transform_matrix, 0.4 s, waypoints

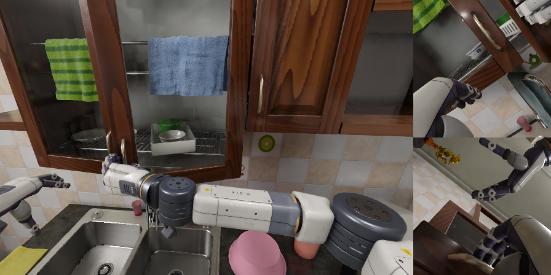R 560 268 1383, 91 41 0, -41 91 0, 20, tips 15 28 124, 21 64 125, 4 62 125, -12 62 122, -28 66 110. L 480 436 1308, 50 0 -87, -87 0 -50, 96, tips 15 12 123, 21 -106 124, 4 -106 125, -13 -107 122, -28 -104 102. Base. Head 6 21. Camera 143 9 1636, 93 9 -35, 10 -100 0
right matrix: 0.001 -0.413 0.911 0.560 0.001 0.911 0.413 0.268 -1.000 0.001 0.001 1.383; gripper: 0.020; thumb: 0.015 0.028 0.124; index: 0.021 0.064 0.125; middle: 0.004 0.062 0.125; ring: -0.012 0.062 0.122; little: -0.028 0.066 0.110
left matrix: 0.000 -0.866 0.501 0.480 -1.000 0.001 0.002 0.436 -0.002 -0.501 -0.866 1.308; gripper: 0.096; thumb: 0.015 0.012 0.123; index: 0.021 -0.106 0.124; middle: 0.004 -0.106 0.125; ring: -0.013 -0.107 0.122; little: -0.028 -0.104 0.102
base: 0.000 0.000 0.000
head: 0.098 0.361

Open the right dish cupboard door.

right matrix: 0.000 -0.408 0.913 0.560 -0.002 0.913 0.408 0.268 -1.000 -0.002 -0.001 1.383; gripper: 0.008; thumb: 0.015 0.033 0.124; index: 0.021 0.056 0.125; middle: 0.004 0.054 0.125; ring: -0.012 0.053 0.122; little: -0.028 0.056 0.110
left matrix: 0.001 -0.866 0.500 0.480 -1.000 0.002 0.004 0.436 -0.004 -0.500 -0.866 1.308
head: 0.095 0.358
